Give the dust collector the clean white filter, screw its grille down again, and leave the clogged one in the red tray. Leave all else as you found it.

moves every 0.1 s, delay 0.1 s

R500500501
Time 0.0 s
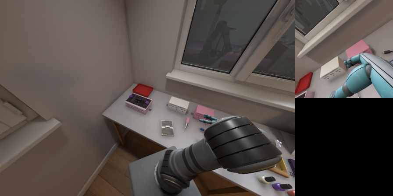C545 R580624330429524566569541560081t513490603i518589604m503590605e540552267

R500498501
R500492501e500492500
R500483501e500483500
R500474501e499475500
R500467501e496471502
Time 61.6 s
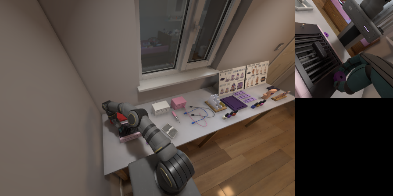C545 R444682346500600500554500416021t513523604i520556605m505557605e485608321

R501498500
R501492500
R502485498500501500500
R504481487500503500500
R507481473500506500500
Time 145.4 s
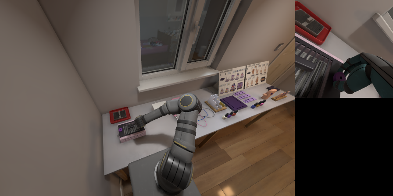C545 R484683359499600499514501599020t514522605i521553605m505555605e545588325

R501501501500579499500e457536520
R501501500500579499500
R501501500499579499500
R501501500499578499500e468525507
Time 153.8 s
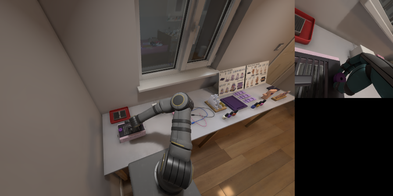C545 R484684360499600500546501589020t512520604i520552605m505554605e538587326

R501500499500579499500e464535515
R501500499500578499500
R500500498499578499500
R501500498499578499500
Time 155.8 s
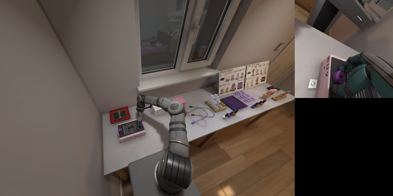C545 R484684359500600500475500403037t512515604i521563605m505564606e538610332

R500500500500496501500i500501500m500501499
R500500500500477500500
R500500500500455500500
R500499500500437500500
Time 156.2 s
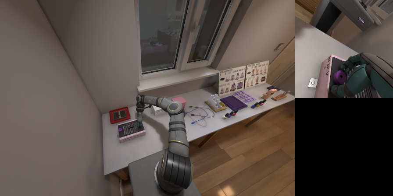C545 R484684359500600500485500401040t513513604i520566605m505566605e537610332

R500499500500428500500
R500498500500425499500
R500499500500424499500e476489499
R500499500500423499500
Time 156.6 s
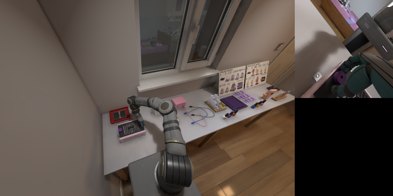C545 R484684359499600500555501417040t513513604i520566605m505566605e526609334

R500499500500423499500
R500499500500423499500
R500499500500424499500e509473495
R500499500500424499500
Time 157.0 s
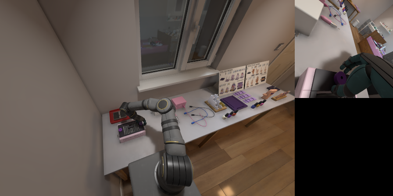C545 R484684359499600500599501483040t513513604i520566605m505566605e522603333

R500499500500424500500
R500499500500424500500e528469489
R501499499500424500500
R501500499500424499500
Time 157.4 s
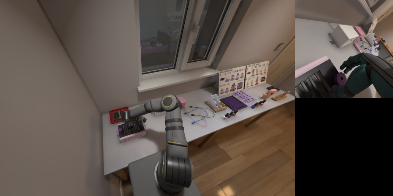C545 R484684359499600500580500560040t513513604i520566605m505566605e528594331

R501500498500424499500e541470479
R500500498500424500500
R501499498500424500500e544477474
R501499499500424500500
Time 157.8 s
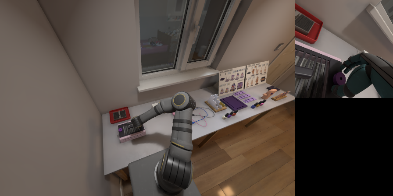C545 R484684359500600500512500599040t513513604i520566605m505566605e539585325

R501499499500424500500
R502500500500424500500
R502499500500424501500
R502499501499424501500
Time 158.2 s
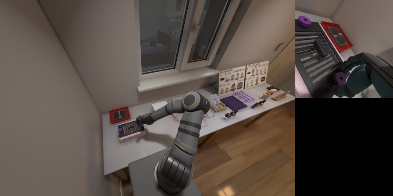C545 R483684359501600501436500577040t513513604i520566605m505566605e548579318

R502499501499424501500e483503509
R503499501499424500500
R502499502499424500500
R502498502499424500500
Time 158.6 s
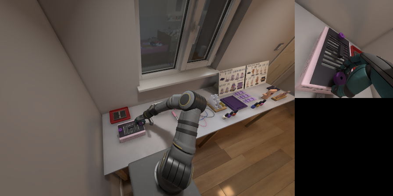C545 R483684358500600501400500506040t513513604i520566605m505566605e544578319

R502499502499424499500
R502499502500424499500
R501500503500424499500t500503500i500497500m500498500
R500500503500424499500t500505500i500495500m500496500
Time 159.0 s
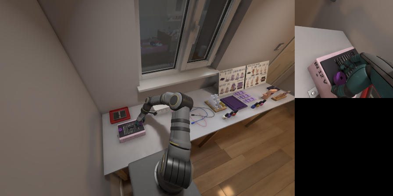C545 R484684358499600501427500432040t513513604i520566605m505566605e536587326

R499500503499425499500i500495500m500496500
R499499502499425499500t500504500i500495500m500496500
R498499502500428499500t500504500i500495500m500496500
R498499501500447499500i500495500m500496500
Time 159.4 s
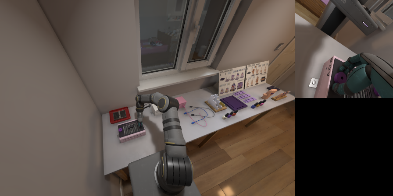C545 R484684358499600500499500400030t513518604i520560605m505561605e524596331

R497499501500469499500t500504500i500495500m500496500
R498499501t500504500i500495500m500496500
R499499501500496500500t500504500i500495500m500496500
Rt500502499i499498499m500499499
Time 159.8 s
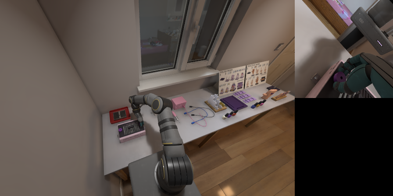C545 R484684359500600500535500406023t513521605i521555606m505558605e516598331

Rt500509497i499495498m500496498
R499500500500504500500t501516495i498492497m500493497
R499500500500523500500t501517495i498491497m500491497
R500500500500545500500t501517495i498490497
R500500500500564501500
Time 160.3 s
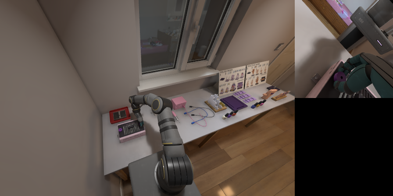C545 R484684359500600500531500405020t513523604i520555605m505557605e516598331

R500499500500573501500
R499499500500577501500
R499499501500578500500
R499500501500578500500
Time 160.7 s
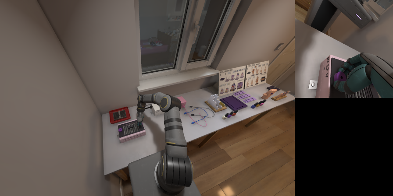C545 R484684359500600500462500407020t514523604i520555605m505557605e528594330

R499500502500578500500
R500500502500578501500
R500500502500578501500
R500500502500579501500
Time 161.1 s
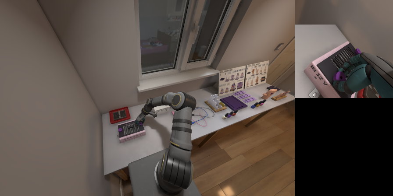C545 R483684359500600500406500465020t515522604i520554605m505556604e539584324

R501500502500578500500t498517495
R501500502500578500500
R502500502500578499500e518505496
R502500502500578499500t498518494i499493498m500495498
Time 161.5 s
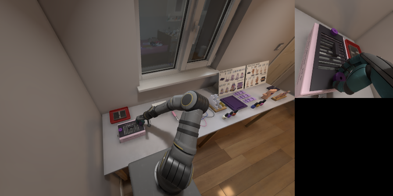C545 R483684359500600500411500545020t515521604i520553605m505555604e546577317

R502500501500578499500
R502500501501578499500e480522523
R502500501501578499500
R502500501501578499500
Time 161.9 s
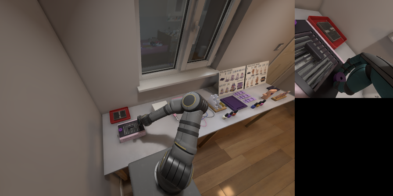C545 R483684359499600499473501596020t513522604i520553605m506555604e547582320

R502500501501578499500e457531526
R502500500501577499500
R502500500500577499500
R502500500500578499500e464534515
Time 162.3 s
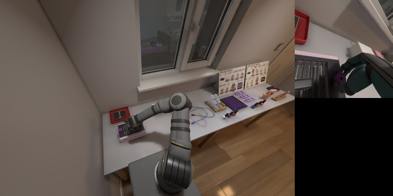C545 R484684359499600500553501585020t512521604i520553605m506556604e535590328

R501500499499578499500
R501500499499578499500
R500500499499578499500
R500500499499577499500
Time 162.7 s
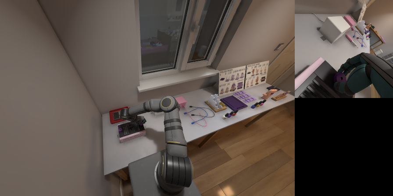C545 R484684359499600500598501519020t511522604i520553605m506556604e526599332

R500500499500577500500e493519503
R500500499500577500500t503518495m499492497
R499500499500577500500
R499500499500577500500
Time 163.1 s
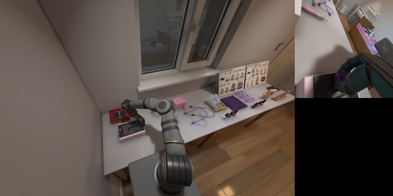C545 R484684359500600500580500441020t511523604i520553605m505557605e522607333

R499500500500577500500e536512499
R499500500500578501500
R499500500499575501500t501512497i499493498m500493498
R499500501499558501500t500504499i500498499m500497499
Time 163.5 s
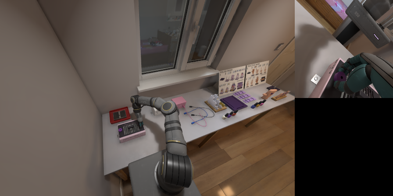C545 R484684359501600501512501401020t513523604i521554605m505557605e531610334

R499500501499538501500t500499500i500501500m499500500
Rt501499500i499502500m500501500
R499500501500508500500t502498500i499502500m500501500
Rt502498500i499501500m500502500
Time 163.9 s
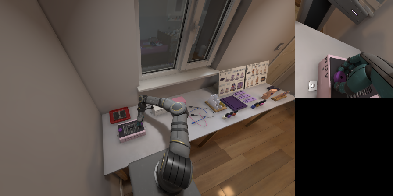C545 R484684359500600500461500408024t511521604i521557605m505558605e541610331

Rt501494500i500506500m500506500
R500500500t500492500i499509500m500507500
Rm500505500
Ri499504499
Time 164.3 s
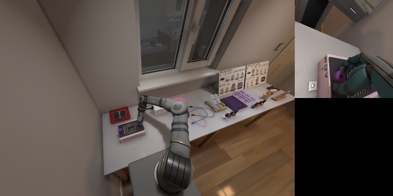C545 R484684359500600500459500409034t513517604i521562606m505563605e542609331

R500496500
R501485500i500499500
R504475502500494498500t500496500i500504500m500504500
R512469506498481492500t500490500i500509500m501510500
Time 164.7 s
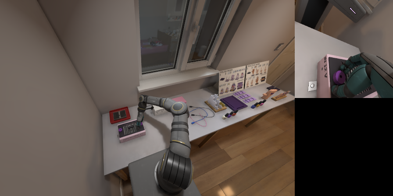C545 R484683359500600500459500409040t512513604i520566605m505566605e542609331

R520467510497465485500t500489500i500511500m501511500
R529467513497451477500
R534467515500442472500m500504500
R538467516505436469500e455460493
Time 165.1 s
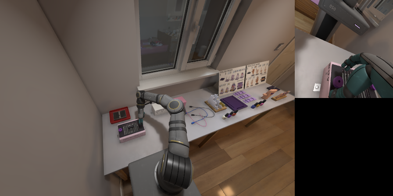C545 R489674361512599499486501401061t512503604i520576605m506576605e534605332

R540466516510434469500e464442483
R543465515515434470500
R544466514518436474500
R543470512519440478500
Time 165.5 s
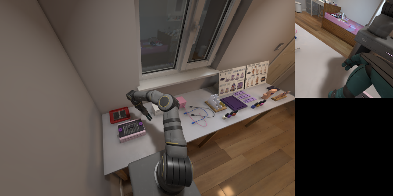C545 R502664366535591524552503414063t512502604i520577605m506577605e523590329

R538475510518447483500
R530481508516458488500
R522486505512470493500
hold
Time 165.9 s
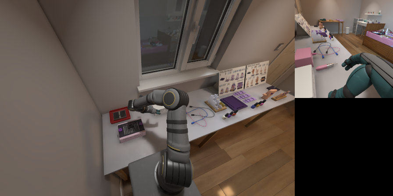C545 R513655371527575560591501458063t512501604i520577605m506577605e526573318

hold
hold
hold
hold
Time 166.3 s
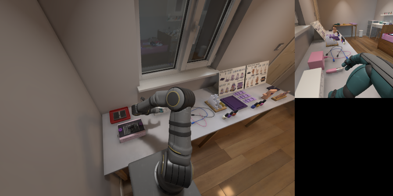C545 R516653372520571568596500472063t512502604i520577605m506577605e528568314

hold
hold
R501500500
hold
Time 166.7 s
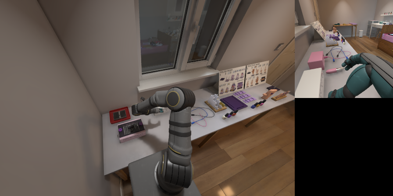C545 R516653372520571568596500472063t512502604i520577605m506577605e528568314

hold
hold
hold
hold
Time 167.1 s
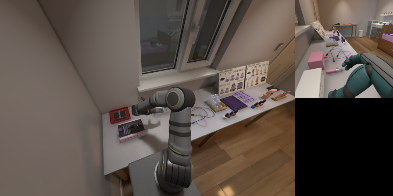C545 R516653372520571568596500472063t512502604i520577605m506577605e528568314

done
